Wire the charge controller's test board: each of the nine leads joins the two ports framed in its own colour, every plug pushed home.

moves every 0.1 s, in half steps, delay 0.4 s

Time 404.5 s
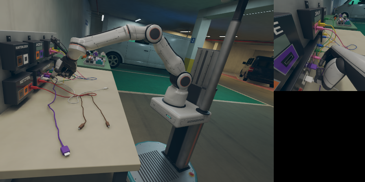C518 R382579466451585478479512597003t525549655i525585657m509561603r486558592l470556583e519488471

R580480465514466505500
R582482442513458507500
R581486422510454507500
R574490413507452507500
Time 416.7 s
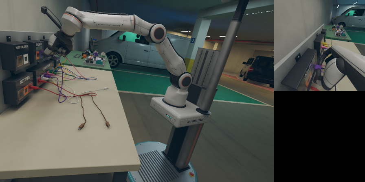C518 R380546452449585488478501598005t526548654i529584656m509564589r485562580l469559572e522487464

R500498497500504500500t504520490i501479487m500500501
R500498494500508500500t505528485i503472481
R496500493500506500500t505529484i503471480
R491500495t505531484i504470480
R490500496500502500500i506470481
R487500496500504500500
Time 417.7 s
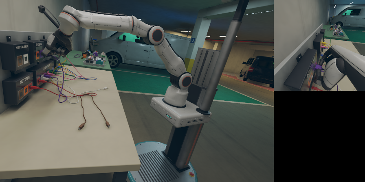C518 R380545451448585491484501599005t525548654i525584656m509564589r485562580l469559572e519491462

hold
R499498499
R501500501t504523488i505476486
Rt501508496i501491496
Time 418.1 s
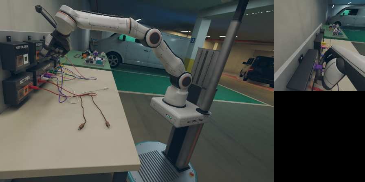C518 R378546451448585492486501599004t524549654i525585656m509564589r485562580l469559572e516494461

Rt500499500i500500501
Rt500499500i500501500
R501500499t501498500i500502500
Rt501498500i500502499
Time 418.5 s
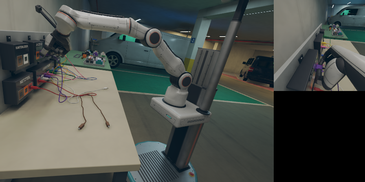C518 R378546451448585492486501599004t524549654i525585656m509564589r485562580l469559572e517494461

Rt500495500i499505499m500499502r500499502l500499502
Rt500495500i499506499m500499508r500500505
Ri499504500m500497511r500499506l501497507
Rt501498501m500498511r501495506l501499504
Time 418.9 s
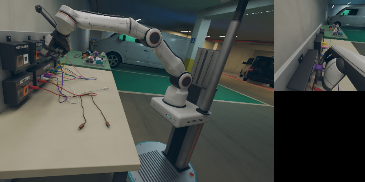C518 R378546451448585492486501599007t523547654i525587657m509564589r485562580l469559572e517494461

R504496501i500499501m500499508r500496506l502497505
R513490504500496500500r500500505l502498504
R521482506501492499500r500501505l501498504
R526482511501490499500m500501501r500500503
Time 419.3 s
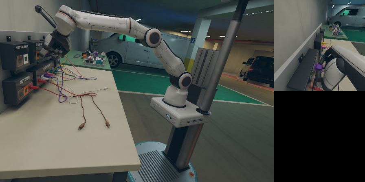C518 R378546450448585492486501599014t524542654i524593656m509562597r486561584l468557575e517494461

R524488509500490500500r500499502l500500502
R517494505500494500500r500499502l500501502
hold
hold
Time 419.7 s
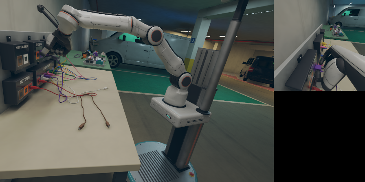C518 R381544451449585490482500598014t524541655i524592657m509561604r486558592l470554582e522487463

Rt500502500i500498500
Rt500504498i500496498r500500499l501500499
Rt500502500i500498500r500501500l501500500
Rt501503498i501496498m500500499r500501499l500500499
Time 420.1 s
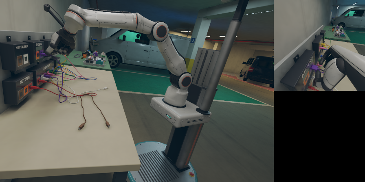C518 R383543452449585488478500598015t524541655i524592657m509562605r486557594l470555584e524484464

Rt500499501i500500501m500500501r499500500l500500501
hold
Rr500500501
Ri500501500
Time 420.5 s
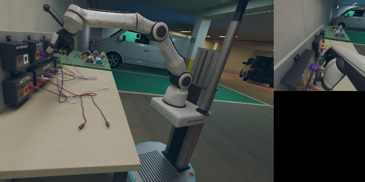C518 R383543452449585489478500598010t525544654i525589657m509562605r485557594l470555584e524484464

hold
R503496500t500499500i500501500
R508484500
R516470498
R527464498
R537466505t500498500i500502500
R552474535500498494500t499496500i499504500
R562486572500496489500
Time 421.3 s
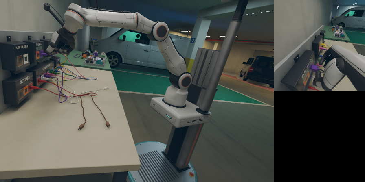C518 R384541452449585489478500598013t524542655i525591657m509562606r486557594l470555585e525484464

R550500605497498489500t500498500
R528514619495502490500
R508522623495504490500
R500524623497506492500
